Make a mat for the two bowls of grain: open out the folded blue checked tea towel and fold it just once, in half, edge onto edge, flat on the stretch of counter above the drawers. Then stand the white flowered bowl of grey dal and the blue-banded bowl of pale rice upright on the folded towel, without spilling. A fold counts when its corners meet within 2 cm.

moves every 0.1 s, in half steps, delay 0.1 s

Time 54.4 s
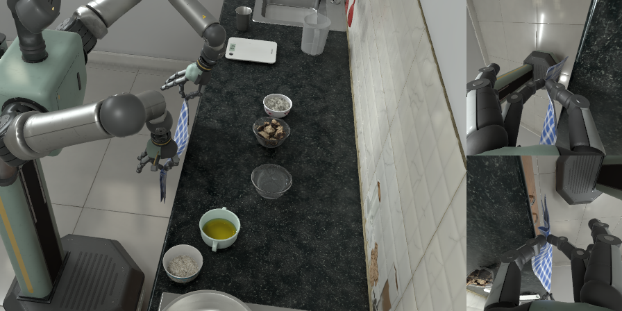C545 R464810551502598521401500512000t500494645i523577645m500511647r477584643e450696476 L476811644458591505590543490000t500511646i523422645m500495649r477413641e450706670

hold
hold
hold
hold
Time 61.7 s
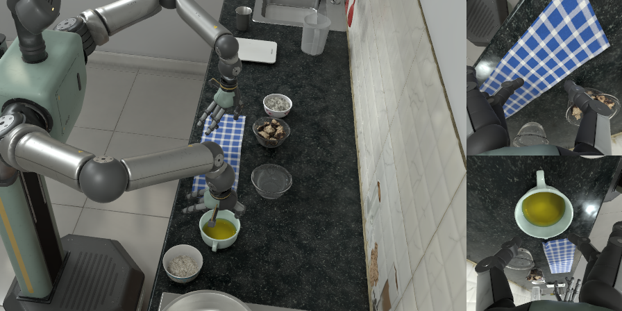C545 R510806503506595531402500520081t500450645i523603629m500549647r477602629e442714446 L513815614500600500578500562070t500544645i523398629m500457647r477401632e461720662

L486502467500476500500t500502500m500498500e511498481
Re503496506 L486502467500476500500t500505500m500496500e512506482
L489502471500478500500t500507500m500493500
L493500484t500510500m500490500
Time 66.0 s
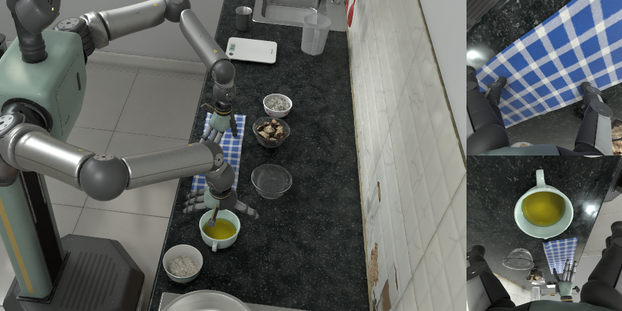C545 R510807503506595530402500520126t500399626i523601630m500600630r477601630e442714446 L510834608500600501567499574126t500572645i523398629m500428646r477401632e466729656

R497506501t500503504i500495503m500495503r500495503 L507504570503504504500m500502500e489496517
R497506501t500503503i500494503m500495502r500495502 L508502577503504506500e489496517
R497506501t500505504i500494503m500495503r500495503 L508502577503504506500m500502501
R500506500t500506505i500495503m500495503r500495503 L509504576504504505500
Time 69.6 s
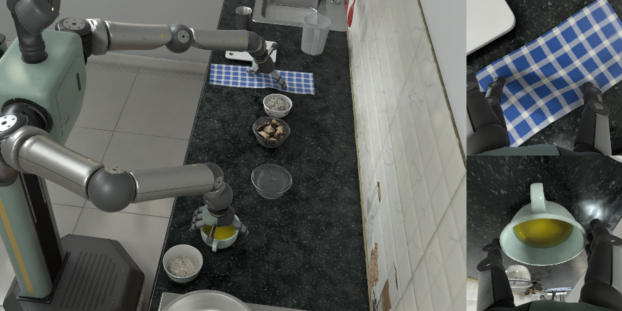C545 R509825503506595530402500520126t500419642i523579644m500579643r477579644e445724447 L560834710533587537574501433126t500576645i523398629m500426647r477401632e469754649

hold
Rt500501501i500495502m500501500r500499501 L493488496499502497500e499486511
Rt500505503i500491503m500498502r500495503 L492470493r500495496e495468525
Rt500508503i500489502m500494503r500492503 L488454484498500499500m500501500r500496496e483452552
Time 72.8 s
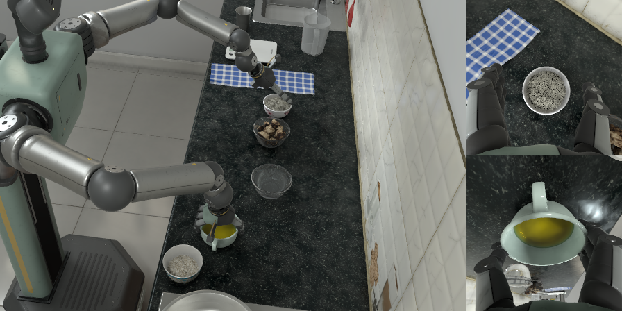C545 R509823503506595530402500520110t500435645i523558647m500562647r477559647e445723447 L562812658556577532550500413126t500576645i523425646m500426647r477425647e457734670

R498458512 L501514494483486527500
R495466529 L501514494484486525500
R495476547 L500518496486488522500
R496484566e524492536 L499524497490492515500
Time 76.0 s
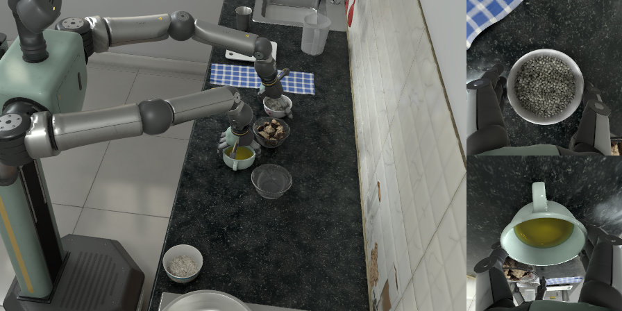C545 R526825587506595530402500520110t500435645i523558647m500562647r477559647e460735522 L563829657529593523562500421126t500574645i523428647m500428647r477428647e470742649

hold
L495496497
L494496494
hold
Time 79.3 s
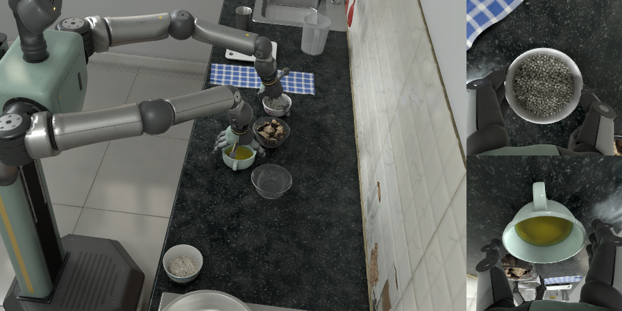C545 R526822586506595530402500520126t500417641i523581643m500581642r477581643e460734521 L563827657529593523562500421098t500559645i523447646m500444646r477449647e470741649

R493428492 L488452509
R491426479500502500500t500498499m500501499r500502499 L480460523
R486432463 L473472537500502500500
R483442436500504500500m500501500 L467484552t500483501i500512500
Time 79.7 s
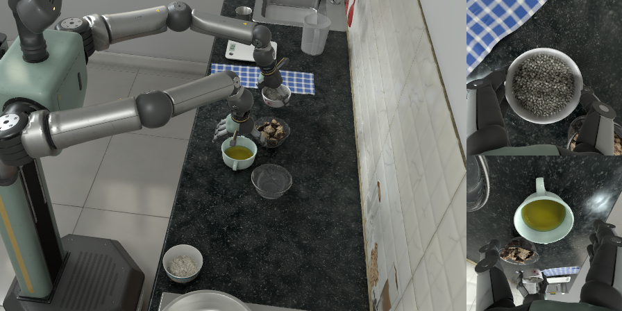C545 R525808584507595530402500521126t500416640i523583642m500582641r477582642e460724517 L560819661529593523562500421098t500559645i523447646m500444646r477449647e468736654

R477452414498504499500 L463490559500502500500
R474456401499504497500 L460494565500504500500
R474456399501506498500e487460399 L459496566
R474454399500506500500e480464407 L459496566500502500500
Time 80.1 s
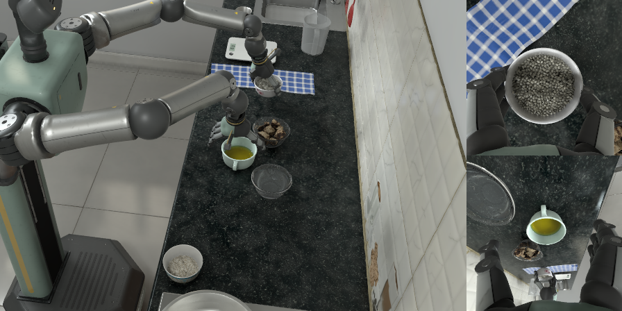C545 R521797566509595530403502524126t500415639i523583642m500583641r477583641e460715495 L553818675530593522560500420097t500558645i523447646m500444646r477449647e460735666

R473454400500504500500e477470414 L459496566500504500500
R474456399500504500500 L458496568
R474456399498506499500 L459494566501502498500
R475456400498506499500 L460494565501502498500
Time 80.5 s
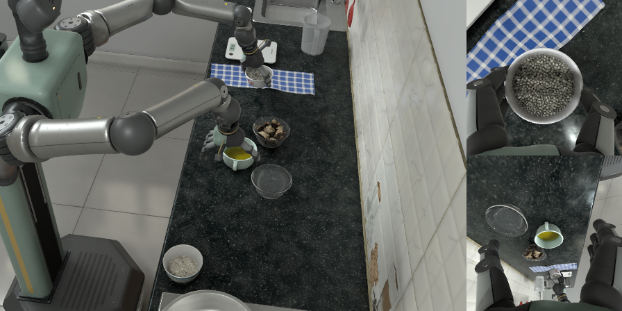C545 R515788544511595529404503528126t500415639i523583642m500583641r477583641e454707473 L545818690530593522558500419097t500558645i523447646m500444646r477449647e451735677

R474456401500504500500 L460496565500504500500
R474458401500506500500 L459496566
R474458399498508499500e450480438 L461496567500502500500
R474460399498508499500e448482442 L464500562
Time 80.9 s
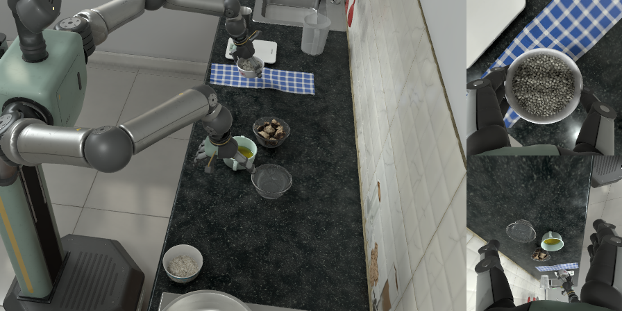C545 R510778522514595528405504532126t500415639i523583642m500583641r477583641e444703456 L536818705531593521556500417097t500558645i523447646m500444646r477449647e442735685

R474462397499508497500e448490442 L467506552501502498500
R475466395499510497500e445496442 L475516537
R474468394499512497500e445498447 L484526521
R475470395501512498500e443500450 L492530507
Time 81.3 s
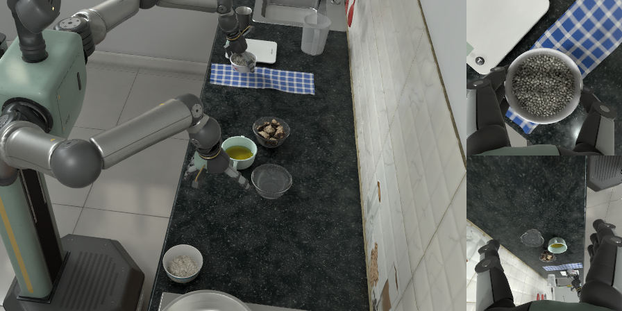C545 R505771503518595527408506538126t500415639i523583642m500583641r477583641e431700441 L531820715532593521555500417097t500558645i523447646m500444646r477449647e436736689

R474470397501512498500 L496530500
R473470396499512497500 L496526498
R473468396498512495500 L498518499
R474468394500512496500e442494473 L496506498500502500500
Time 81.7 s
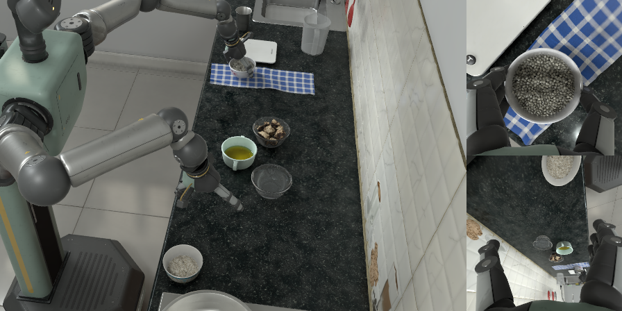C545 R500764478523594525412509547126t500415639i523583642m500583641r477583641e417701430 L530828716531593521555500417097t500558645i523447646m500444646r477449647e437739688

R475470395499512497500e445490479
R474468397499514497500e454500479 L496498498
R474470399499514497500e460508481
R477474405499512497500e467506486
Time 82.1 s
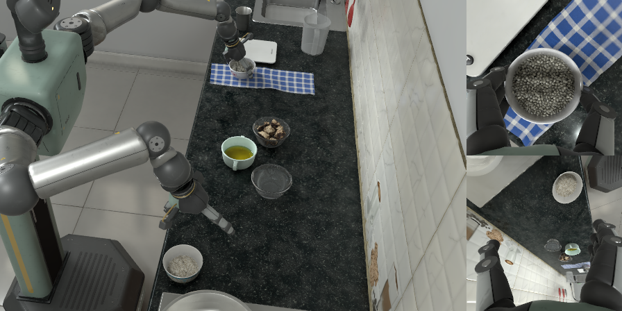C545 R494757455528593523417511555126t500415639i523583642m500583641r477583641e404701424 L530829716532593520555500416097t500558645i523447646m500444646r477449647e437739688

R480476416499510497500
R484480438499506497500
R487486457498506499500
R492492477
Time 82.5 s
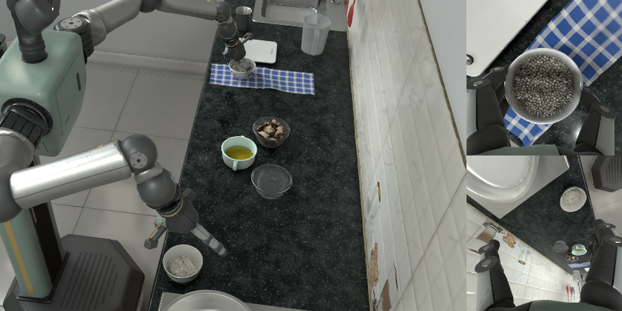C545 R491753439531593522421512560126t500415639i523583642m500583641r477583641e397703421 L530829716531593520555500416097t500558645i523447646m500444646r477449647e437740688

hold
hold
hold
hold
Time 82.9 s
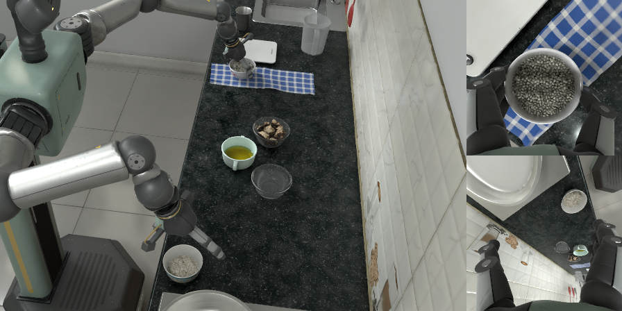C545 R490753437531593521422513561126t500415639i523583642m500583641r477583641e397703421 L530829716531593520555500416097t500558645i523447646m500444646r477449647e437739688

hold
R499500502
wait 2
R498498499
hold
L498498499t500488501i500509500m500510500r500507500
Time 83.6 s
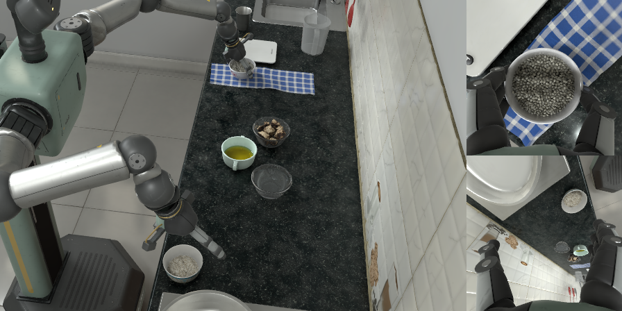C545 R490753438531593520422513561126t500415639i523583642m500583641r477583641e397703421 L530829716531593520555500416097t500558645i523447646m500444646r477449647e437739688

Lt500496500i500503500m500504500r500503500
Lt500501500i500499500m500499500r500499500
L498498499
Li500499500m500499500r500499500
Lt500500501r500499500
Lt500502500i500497500m500497500r500497500
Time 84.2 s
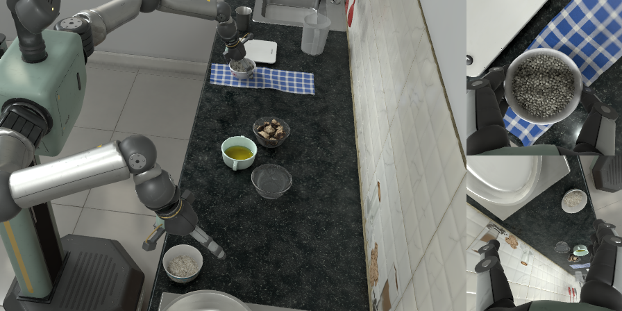C545 R491753438531593520422513561126t500415639i523583642m500583641r477583641e397703421 L530829716531593520555500416102t500561644i523445646m500442646r477447647e438740688

Lt500506500i500491500m500493500r500491500
Lt500509500i500487500m500491501r500488500
Lt500511500i500487500m500490501r500487500
Lm500493500r500490499
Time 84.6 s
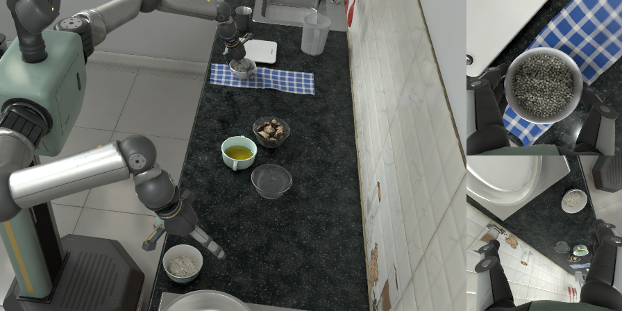C545 R490753438531593520422513561126t500415639i523583642m500583641r477583641e397703421 L530829716531593520555500416117t500568644i523435646m500434646r477437647e437740688

Lt500503501m500497500r500494500
Lr500497500
hold
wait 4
L498498499
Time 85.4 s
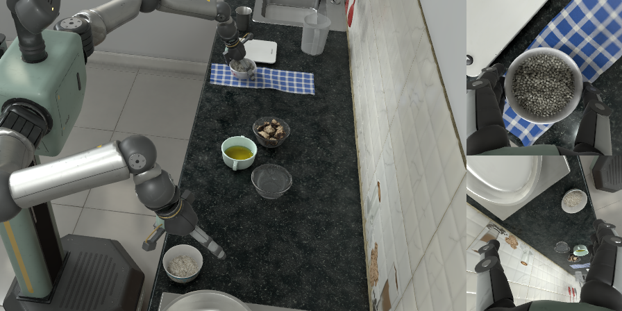C545 R491753438531593520422513561126t500415639i523583642m500583641r477583641e397703421 L530829716532593520555500416126t500573645i523429646m500429647r477429647e437740688

L500498500
hold
hold
hold
L498480499t500501500m500499500r500499500
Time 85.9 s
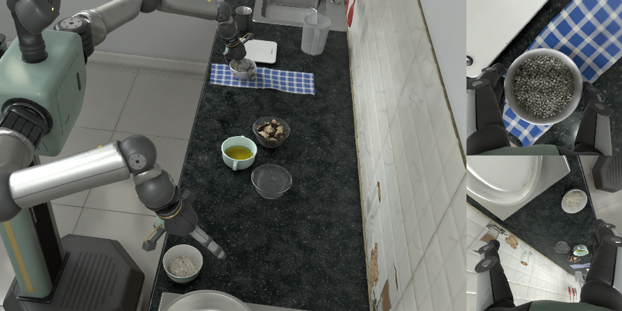C545 R491753438531593520422513561126t500415639i523583642m500583641r477583641e397703421 L531829716531593520555500416126t500573645i523429646m500429647r477429647e438740688

L498458499t500502500i500498501
L496438498m500498500r500498500
L496430495i500499500
L494430478501502498500t500501500i500499500
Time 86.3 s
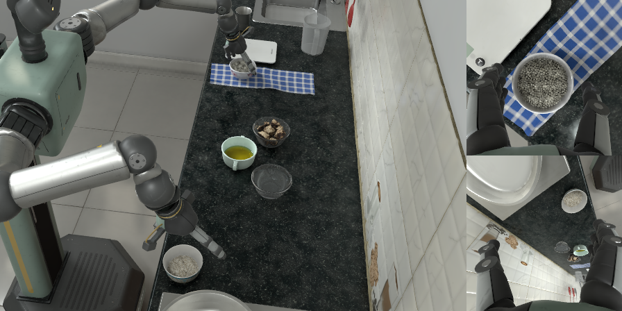C545 R491753438531593520422513561126t500415639i523583642m500583641r477583641e397703421 L531820716532593520555500416126t500575645i523426647m500427646r477427647e437737689

L490442456501506498500
L485456428502512496500i500499500
L480466407503516495500
L479470397503516495500
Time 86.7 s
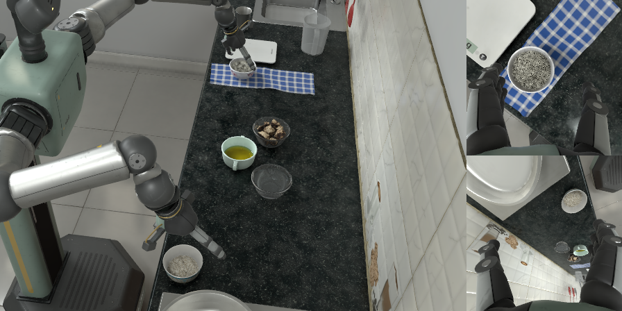C545 R491753438531593520422513561126t500415639i523583642m500583641r477583641e397703421 L529808704535592519549500413126t500575645i523426647m500426646r477426647e431734692

L480472395503516495500
L480472395503516495500
L480472395501518494500
L480472395501518494500
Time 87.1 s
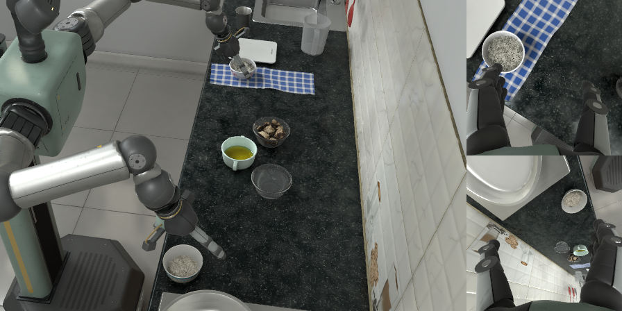C545 R491753438531593520422513561126t500415639i523583642m500583641r477583641e397703421 L525802681542589517538500408126t500576645i523426647m500426646r477426647e426734694

L480472395500518496500e510486494
L480476395500518496500
L480482395501518494500
L479486393501518494500
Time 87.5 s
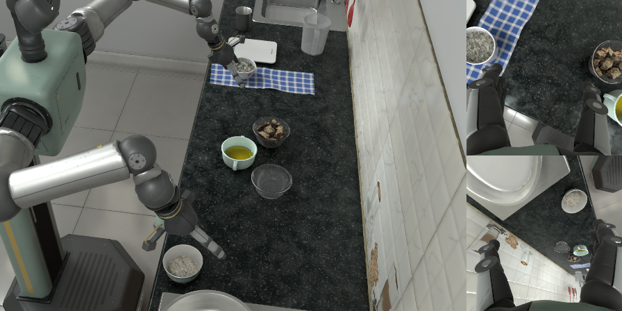C545 R490753438531593520422513561126t500415639i523583642m500583641r477583641e397703421 L521797658548587512525499403126t500576645i523426647m500426646r477426647e427731693

L481488394500520496500
L480494395498520495500e538488477
L479496393498522495500e539488476
L481498394498522495500e543490471
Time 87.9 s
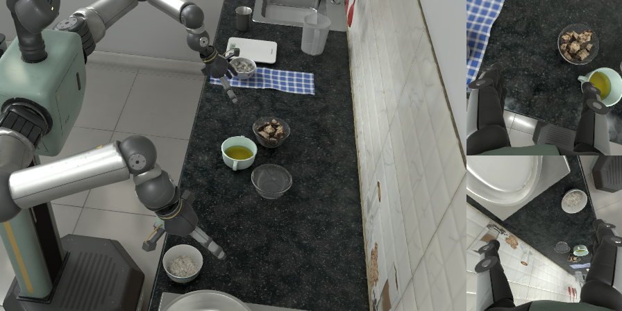C545 R491753437531593520422513561126t500415639i523583642m500583641r477583641e397703421 L517795635553585505511499401126t500576645i523426647m500426646r477426647e434730690

L479500393498522495500e545486468
L478500394499522493500e547488464
L480498395499522493500
L479498393498522495500
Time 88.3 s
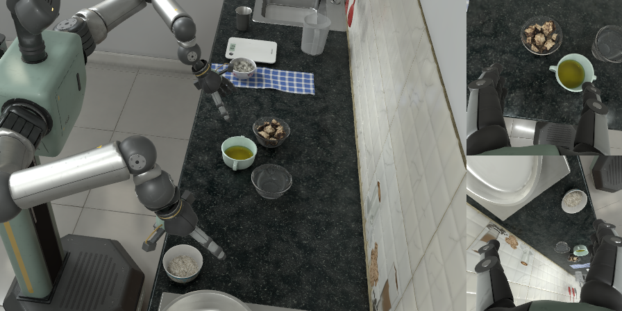C545 R491753437531593520422513561126t500415639i523583642m500583641r477583641e397703421 L513795611557582496494499400126t500576645i523426647m500426646r477426647e444727683

L481498394498520495500
L481500394498522495500
L480500395498522495500e551490437
L479498397497522494500
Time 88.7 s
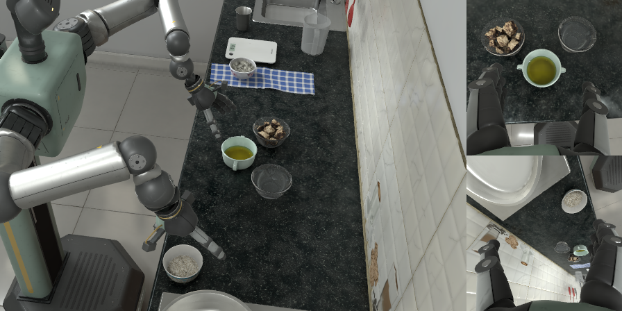C545 R491753437531593520422513561126t500415639i523583642m500583641r477583641e397703421 L510795590559580487480499402126t500576645i523426647m500426646r477426647e456725671

L480498395498522492500
L480500395499520493500
L480502395498520495500
L479502397498522495500
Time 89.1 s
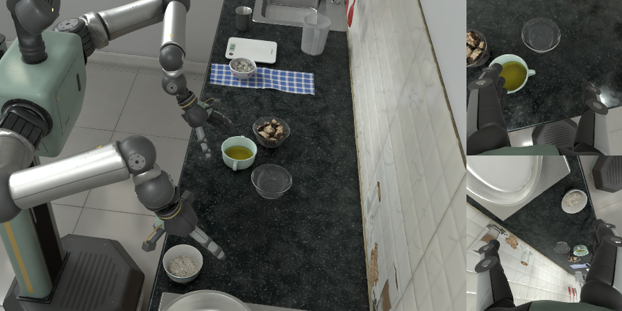C545 R490753437531593520422513561126t500415639i523583642m500583641r477583641e397703421 L505796564560577476463499407126t500576645i523426647m500426646r477426647e466724655

L480504400498522495500e530500425
L476508402497520496500e525504429
L477508405497520496500
L477512405498520499500
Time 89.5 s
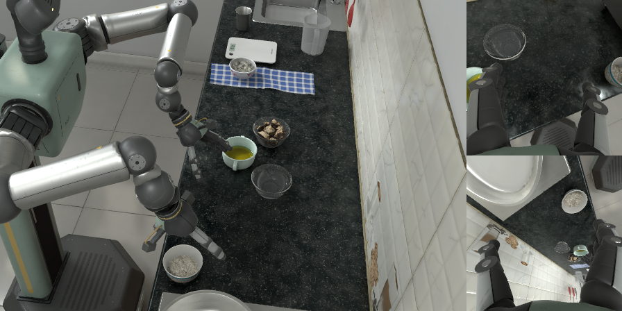C545 R490753437531593521422513561126t500415639i523583642m500583641r477583641e397703421 L501797541557574466449500414126t500576645i523426647m500426646r477426647e473724638

L477514405498520499500
L476516407498520499500
L474516406498520499500
L476516407498518499500
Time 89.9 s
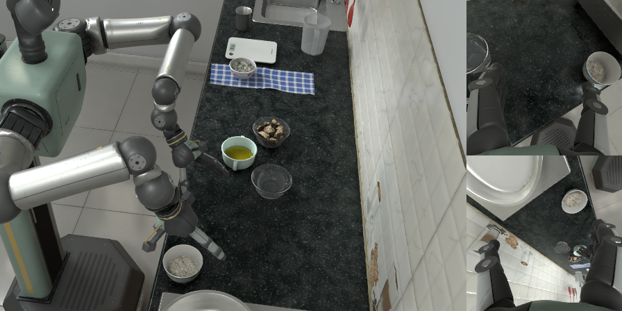C545 R491753437531593521422513561126t500415639i523583642m500583641r477583641e397703421 L496801520552574457436500423126t500576645i523426647m500426646r477426647e476728622

L476516407497518496500
L473516408496520498500
L475516409498520499500
L476516407498520499500
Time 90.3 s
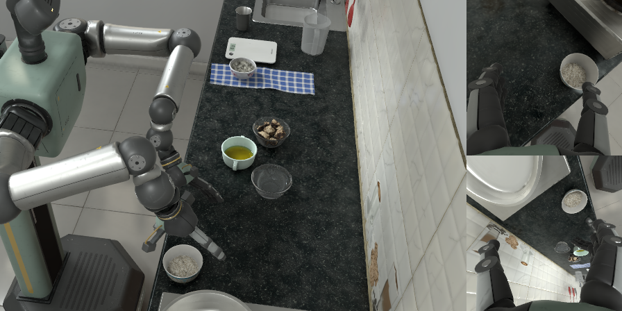C545 R490753437531593521422513561126t500415639i523583642m500583641r477583641e397703421 L491805499546573450426500433126t500576645i523426647m500426646r477426647e477733607

L476516407498520499500
L477514412498518499500
L480512425498516499500
L483510443498512499500
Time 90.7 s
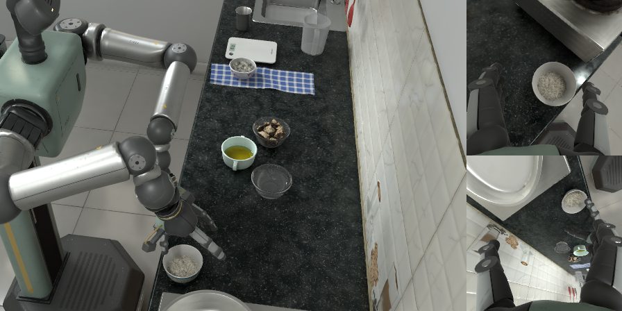C545 R490753437531593521422513561126t500415639i523583642m500583641r477583641e397703421 L486809478539573443417500444126t500576645i523426647m500426646r477426647e474736592

L488506459498508499500
L492500482498504499500
L496498498
hold
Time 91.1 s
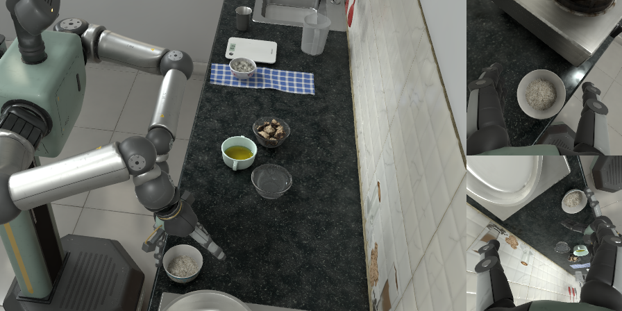C545 R490753437531593521422513561126t500415639i523583642m500583641r477583641e397703421 L484810470536572441415500448126t500576645i523426647m500426646r477426647e472738585

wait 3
L498498504
hold
hold
L498498504
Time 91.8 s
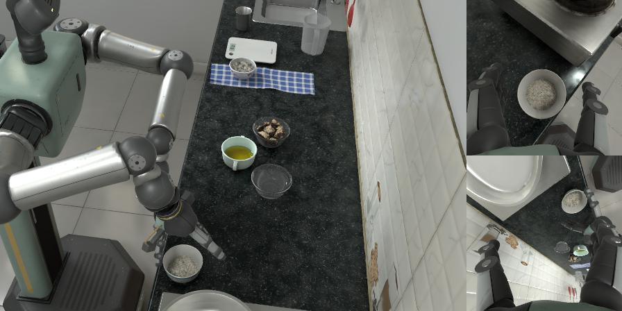C545 R490753437531593521422513561126t500415639i523583642m500583641r477583641e397703421 L484810471536572441415500448126t500576645i523426647m500426646r477426647e472738585

hold
hold
L498522508
L499546513
L499560513
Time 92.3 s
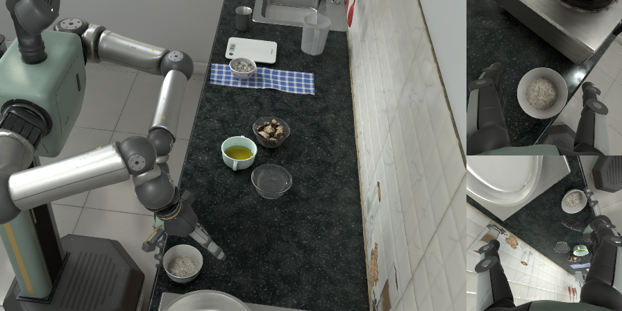C545 R490753437531593521422513561126t500415639i523583642m500583641r477583641e397703421 L484814472536572441415500448126t500576645i523426647m500426646r477426647e472739586

L500560509t500498500i500502500m500502500r500502500
L497554505t500497501i500502501m500502501r500502501
L498544504t500492503i500504502m500504502r500504502
L496522503t500499500i500501500m500501500r500501500
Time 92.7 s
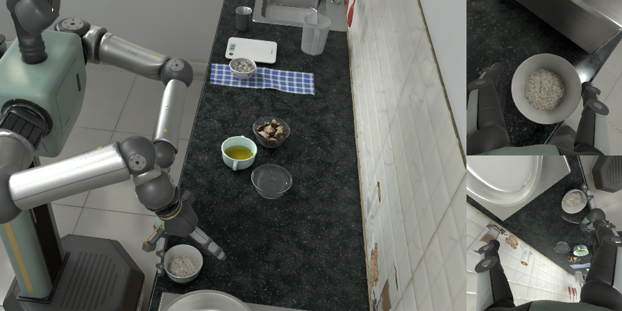C545 R491753437531593521422513561126t500415639i523583642m500583641r477583641e397703421 L484827473536572441415500448126t500573646i523427647m500428647r477428647e472746586

Lt500494502i500503501m500504501r500503501
Lt500489503i500505501m500506501r500505501
Lt500503498i500499499m500498499r500498499
hold
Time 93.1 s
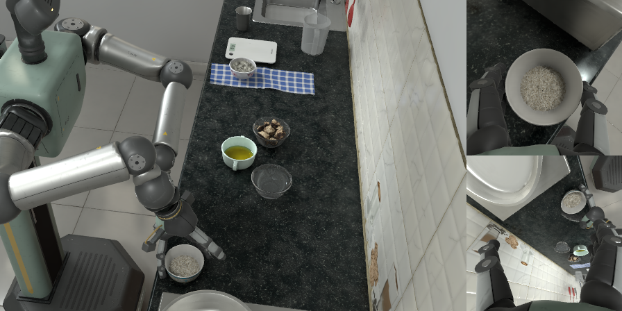C545 R490753437531593521422513561126t500415639i523583642m500583641r477583641e397703421 L484828473536572441415500448116t500567648i523431648m500433648r477432648e472748586

L499498502t500508497i500498498m500498498r500498498
Li500503499m500504499r500503499
Li500507500m500508500r500508500
Li500509500m500510500r500510500
Li500510500m500511500r500510500
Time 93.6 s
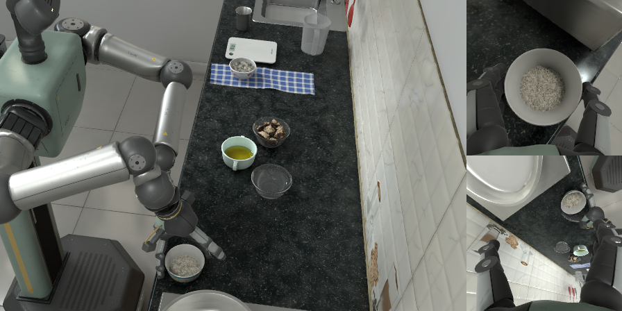C545 R491753437531593521422513561126t500415639i523583642m500583641r477583641e397703421 L484828473536572441415500448123t500574645i523432647m500433647r477432647e472748586

Li500511500m500511500r500511500
Lt500497501i500499500m500499500r500499500
Lt500493502i500498500m500498500r500498500
L499498502t500487504i500500501m500501501r500500501
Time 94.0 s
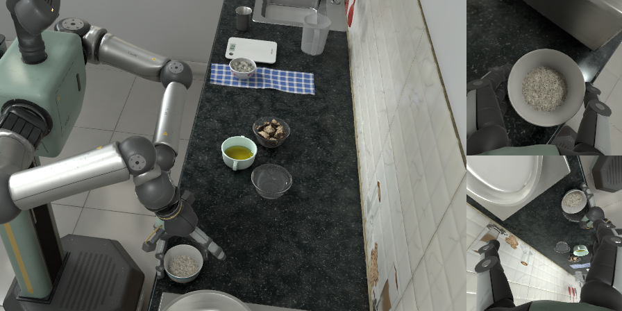C545 R491753437531593521422513561126t500415639i523583642m500583641r477583641e397703421 L484828473536572441415500448112t500574645i523443647m500445647r477444647e472748586

Lt500483504i500506501m500506501r500506501
hold
Lt500486501i500511501m500511501r500507500
Li500513501m500513501r500506500
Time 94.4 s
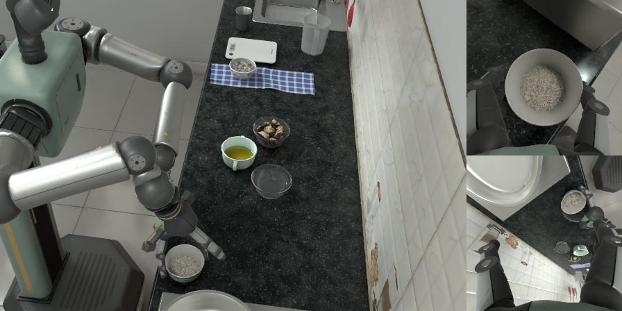C545 R490753437531593521422513561126t500415639i523583642m500583641r477583641e397703421 L484828473536572441415500448105t500564648i523440647m500442647r477446648e472748586

Li500514501m500514501
Lt500489501
hold
hold
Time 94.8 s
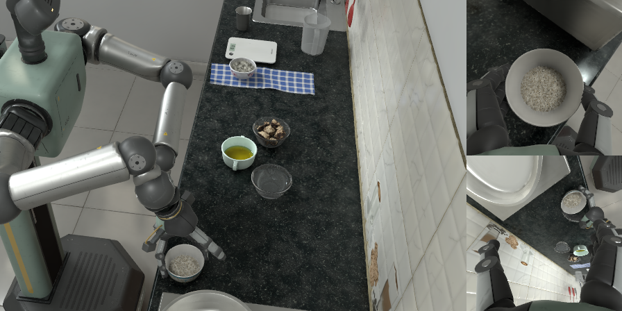C545 R491753437531593521422513561126t500415639i523583642m500583641r477583641e397703421 L484828473536572441415500448102t500563646i523442647m500444647r477449648e472748586

hold
L497478505
L498458508500498500500
L499442513500496500500
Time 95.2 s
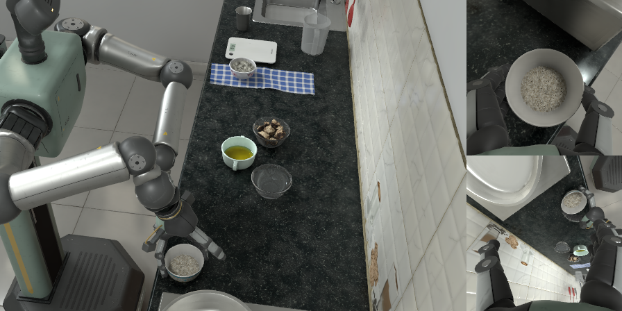C545 R491753437531593521422513561126t500415639i523583642m500583641r477583641e397703421 L484827473536572441415500448101t500563646i523442647m500444647r477449648e472747586

L499434518500494500500
L502436533500492500500
L505446553500490500500
L509460576500488500500
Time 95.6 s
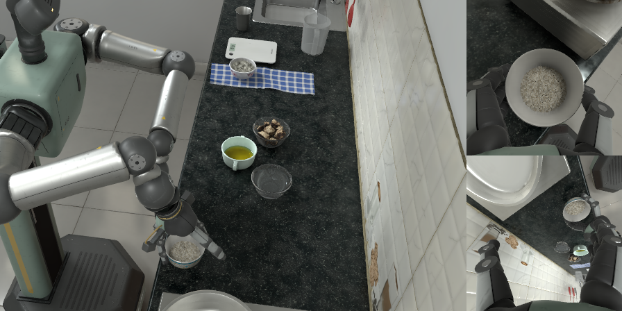C545 R490753437531593521422513561126t500415639i523583642m500583641r477583641e397703421 L484814477538572443417500444101t500563646i523442647m500444647r477449648e473740590

L511472595500486500500
L514480608500484500500
L514484611500482500500
L514484611500482500500
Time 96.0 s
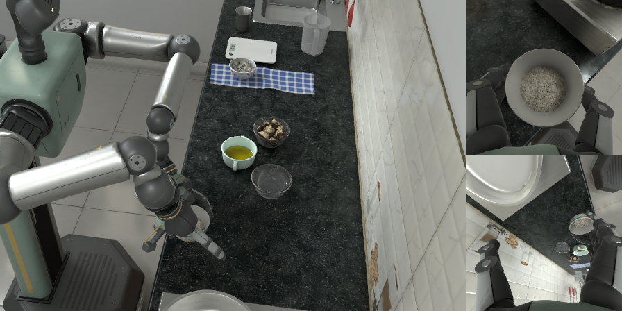C545 R491753437531593521422512561126t500415639i523583642m500583641r477583641e397703421 L487808496544572447423500436101t500563646i523442647m500444647r477449648e477735605

L514484611500482500500
L514486611500482500500
L517488614502480501500
L518492613502480501500
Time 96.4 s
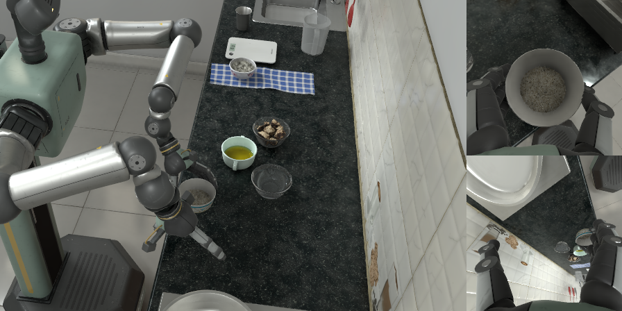C545 R490753437531593521422512561126t500415639i523583642m500583641r477583641e397703421 L491805520551572453432499426101t500563646i523442647m500444647r477449648e477732623

L519494611501480498500
L519496611501478498500
L521496612500478500500
L522496610500478500500
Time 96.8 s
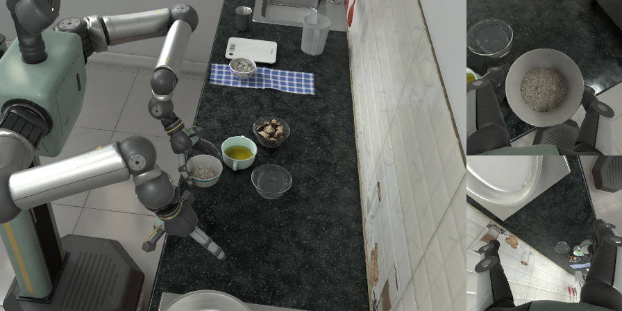C545 R491753437531593521422513561126t500415639i523583642m500583641r477583641e397703421 L496803544558572461445500417101t500563646i523442647m500444647r477449648e473730642

L522498610500478500500
L521498607502478501500e455500578
L522498610502478501500e450500578
L522498610500478500500e442504580
